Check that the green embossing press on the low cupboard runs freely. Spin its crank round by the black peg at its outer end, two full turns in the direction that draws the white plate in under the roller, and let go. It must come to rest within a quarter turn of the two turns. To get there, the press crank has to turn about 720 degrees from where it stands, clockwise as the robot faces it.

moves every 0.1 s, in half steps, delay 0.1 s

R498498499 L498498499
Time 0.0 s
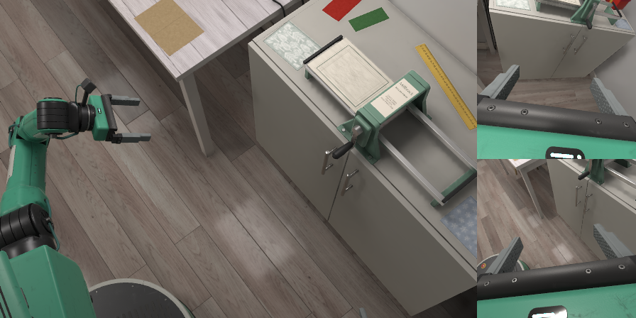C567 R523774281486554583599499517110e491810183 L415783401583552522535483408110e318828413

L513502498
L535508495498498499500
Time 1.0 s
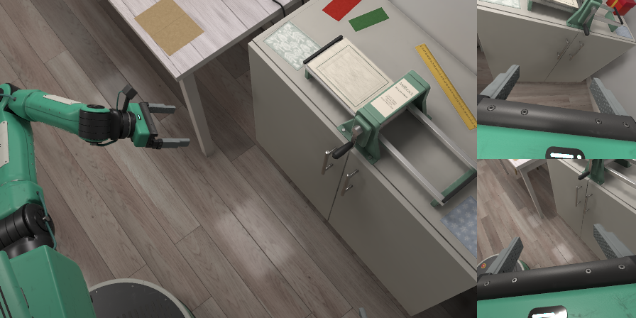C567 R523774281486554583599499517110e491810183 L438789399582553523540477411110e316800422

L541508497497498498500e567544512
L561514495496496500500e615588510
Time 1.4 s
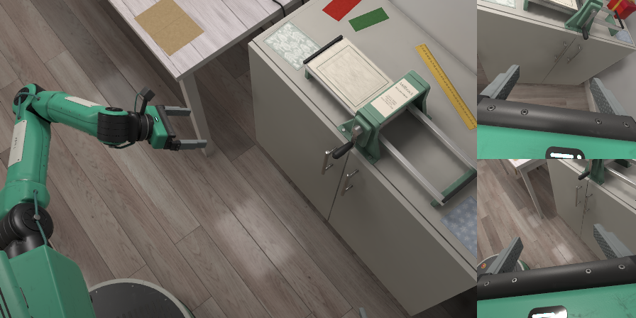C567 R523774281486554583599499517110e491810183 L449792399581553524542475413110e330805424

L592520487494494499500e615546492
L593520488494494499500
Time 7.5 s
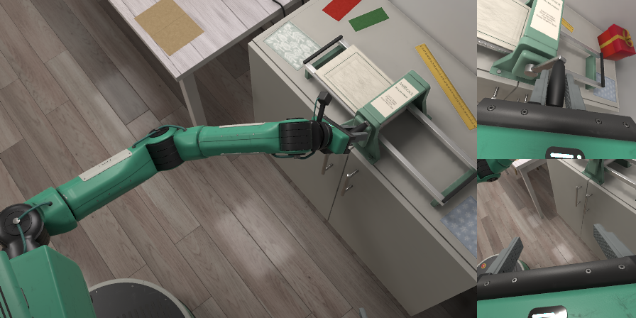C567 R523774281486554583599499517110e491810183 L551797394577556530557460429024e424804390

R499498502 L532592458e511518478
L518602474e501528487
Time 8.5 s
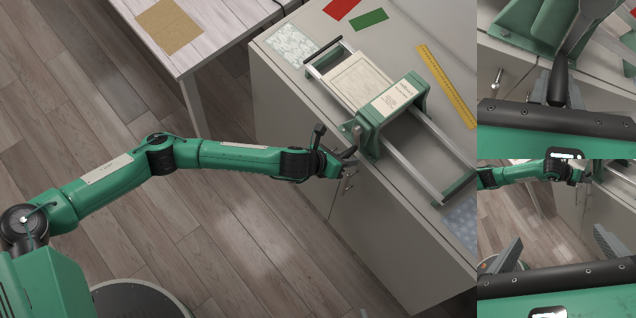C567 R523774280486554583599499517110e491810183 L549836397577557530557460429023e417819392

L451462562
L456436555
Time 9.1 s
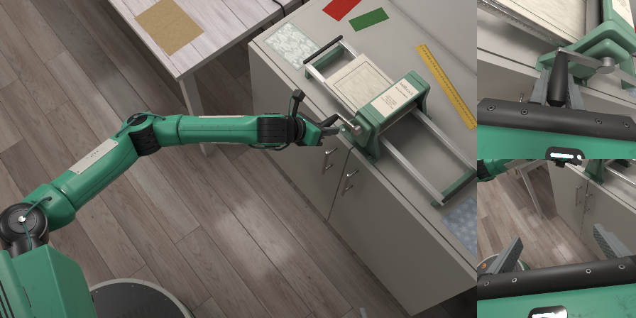C567 R523774281486554583599499517110e490810183 L536818412577557530558460429024e405814405

R497500501 L510408492
R496498502 L521416477
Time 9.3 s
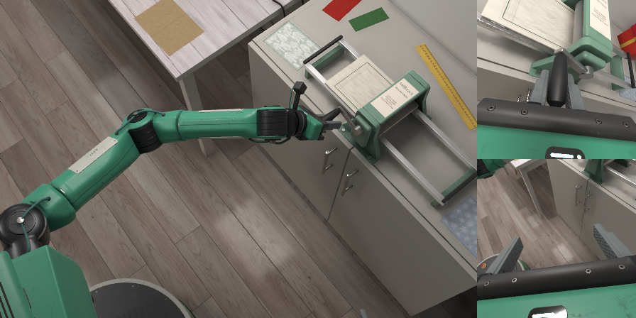C567 R523774280486554583599499517110e490810183 L537809411577557530558460429024e407809405

L531426463
L540440452
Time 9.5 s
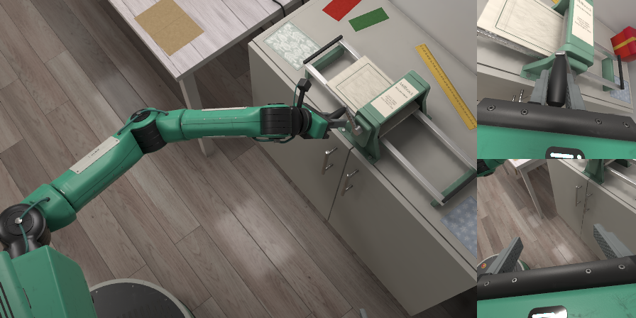C567 R523774281486554583599499517110e490810183 L540802408576557530558460429024e411805403

L548458443
L550484439
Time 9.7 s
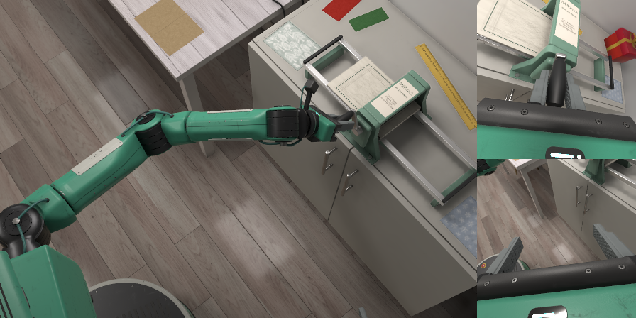C567 R522773281486554583599499517110e491810183 L544797403577557530558459429024e415802400

R500500500 L550512439
R500500500 L548544440
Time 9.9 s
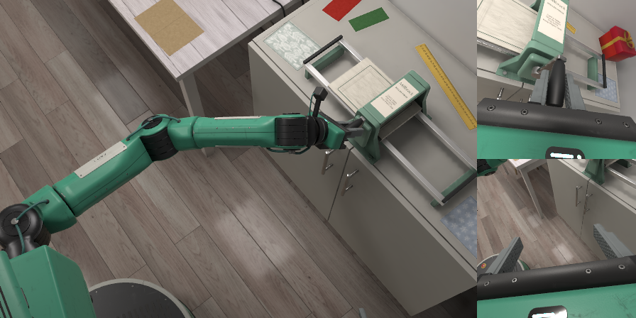C567 R522773281486554583599499517110e491810183 L549796397577557530558460429024e421800395

L542572446
L532594458
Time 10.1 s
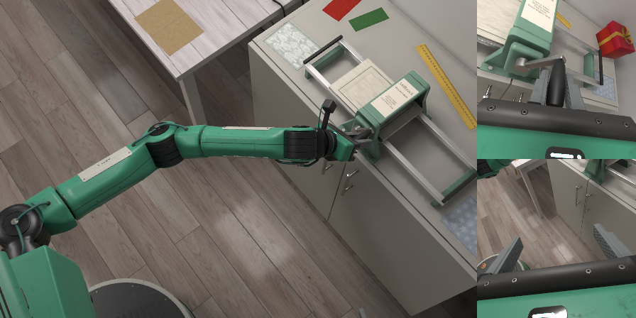C567 R523774280486554583599499517110e491810183 L554800390577556530557459429024e425800390

L517606475
L501600494
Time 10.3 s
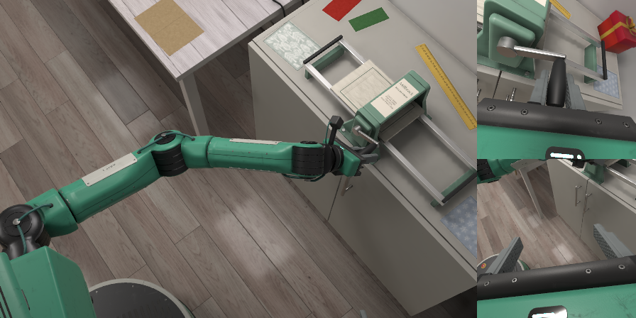C567 R523774280486554583599499517110e490810183 L558811386577556530557459429024e427804386

R495496504 L489590510
L477578526e474538517
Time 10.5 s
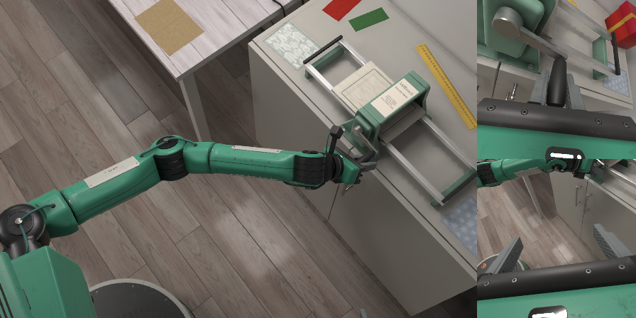C567 R523774281486554583599499517110e491810183 L558821385577556530557460429024e427809385

L464568541
L458554552
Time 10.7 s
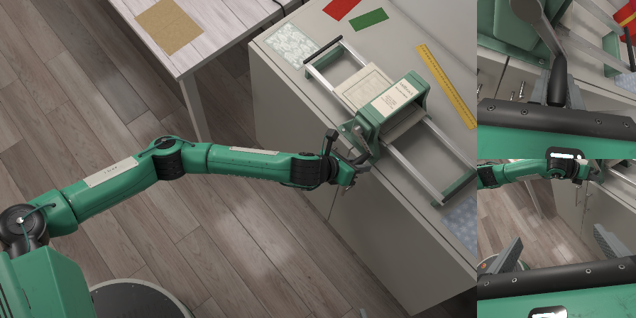C567 R523774280486554583599499517110e491810183 L556828388577556530557460428024e424813386

L458538552
L464520544
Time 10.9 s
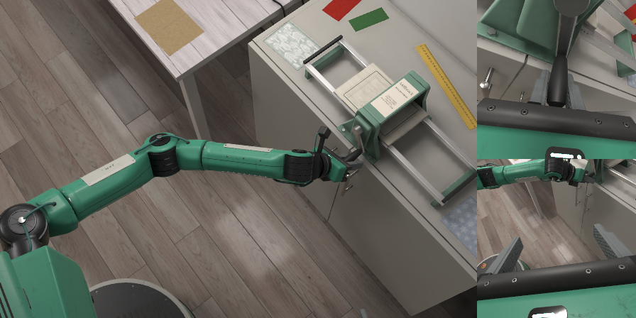C567 R523774280486554583599499517110e490810183 L552834393577556530557460428024e419817390

L471508534
L479500523497500498521
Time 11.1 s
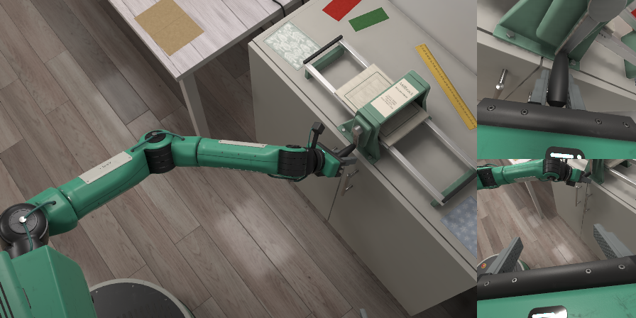C567 R523774280486554583599499517110e490810183 L549836397577557530557460429023e416818393

L487498513
L488494504498500499536
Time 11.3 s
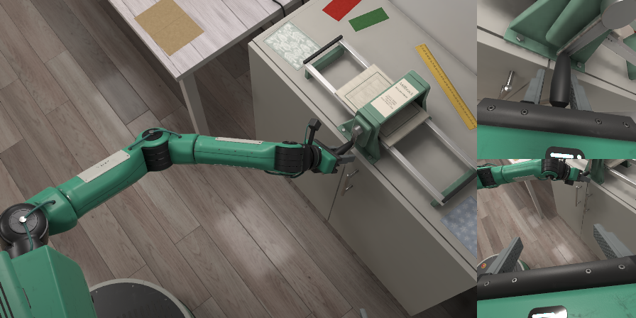C567 R523774281486554583599499517110e490810183 L547836400577556529557459429044e413819395

L484490495
R497498501 L469478489500500500533
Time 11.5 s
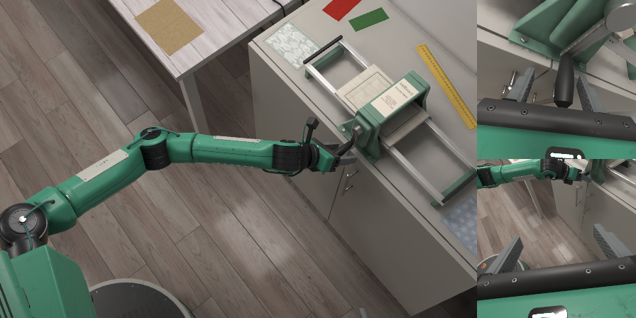C567 R523774281486554583599499517110e490810183 L545835400577556529557459429072e412819397

L454464484
L443456482500500500517
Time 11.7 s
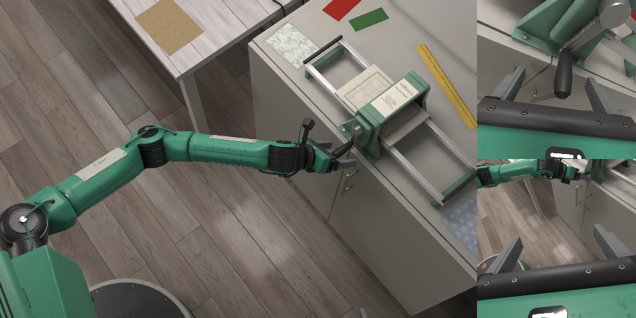C567 R523774281486554583599499517110e490810183 L542833398577556529557459429099e410819398

R497498501 L441458478
L449464481
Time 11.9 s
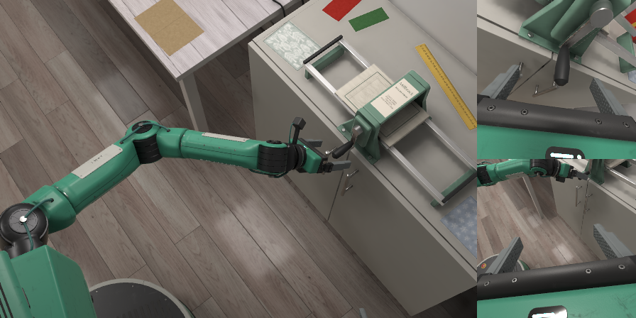C567 R523774281486554583599499517110e490810183 L536828396577556529557459429110e407819401

L460470485
L473480491
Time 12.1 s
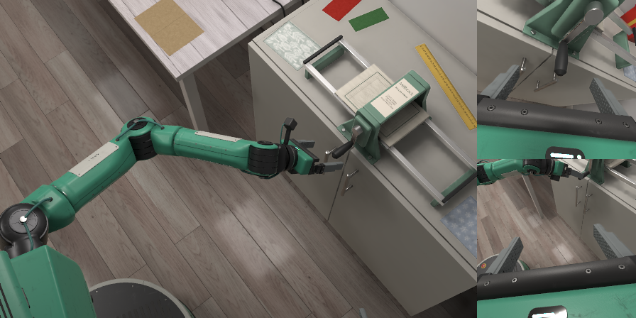C567 R523774281486554583599499517110e490810183 L531824394577556529557459429110e403819404

hold
R498498499 L497498501
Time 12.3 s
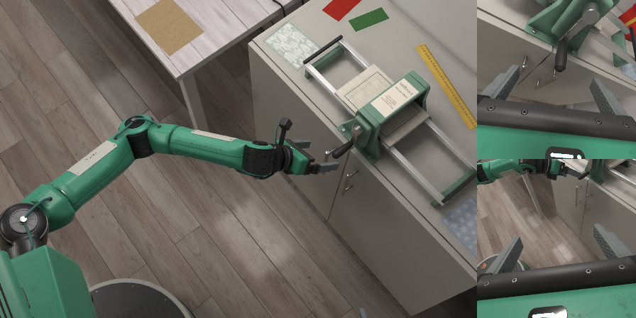C567 R523774281486554583599499517110e490810183 L528823393577556529557459429110e402819405

hold
hold
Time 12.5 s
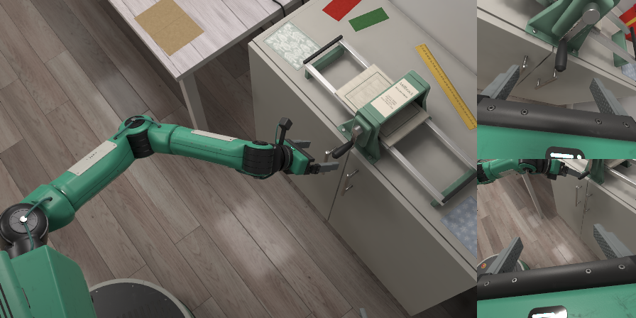C567 R523774281486554583599499517110e490810183 L528823393577557529557459429110e402819405

hold
hold
